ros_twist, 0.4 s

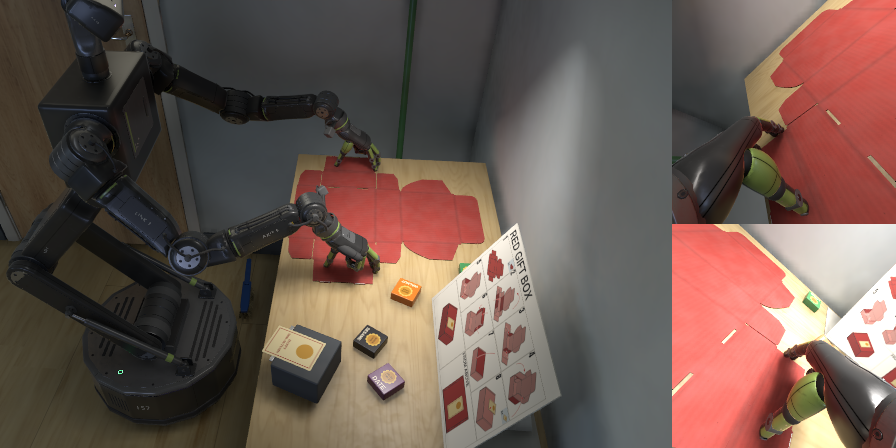R 644 -191 797, -4 1 -100, 100 0 -4, 96, tips 15 -12 123, 23 106 124, 7 112 125, -10 40 66, -21 39 59. L 649 244 796, -4 0 -100, -100 1 4, 96, tips 15 12 123, 23 -107 124, 7 -110 125, -10 -40 66, -22 -39 60. Base. Camera 640 -1244 1888, -2 74 -67, 100 5 2

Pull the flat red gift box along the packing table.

right_twist: {linear: {x: -0.152, y: -0.054, z: 0.003}, angular: {x: 0.00, y: 0.00, z: 0.00}}
right_gripper: {position: 0.096}
right_thumb: {thumb_x: 0.000, thumb_y: 0.000, thumb_z: 0.000}
right_index: {index_x: 0.000, index_y: 0.000, index_z: 0.000}
right_middle: {middle_x: -0.002, middle_y: -0.009, middle_z: -0.002}
right_ring: {ring_x: 0.000, ring_y: 0.000, ring_z: 0.000}
right_little: {little_x: 0.000, little_y: 0.000, little_z: 0.000}
left_twist: {linear: {x: -0.154, y: -0.049, z: 0.001}, angular: {x: 0.00, y: 0.00, z: 0.00}}
left_gripper: {position: 0.096}
left_thumb: {thumb_x: 0.000, thumb_y: 0.000, thumb_z: 0.000}
left_index: {index_x: 0.003, index_y: 0.000, index_z: 0.000}
left_middle: {middle_x: 0.000, middle_y: 0.007, middle_z: 0.000}
left_ring: {ring_x: 0.000, ring_y: 0.000, ring_z: 0.000}
left_little: {little_x: 0.000, little_y: 0.000, little_z: 0.000}
cmd_vel: {linear: {x: 0.000, y: 0.000}, angular: {z: 0.000}}
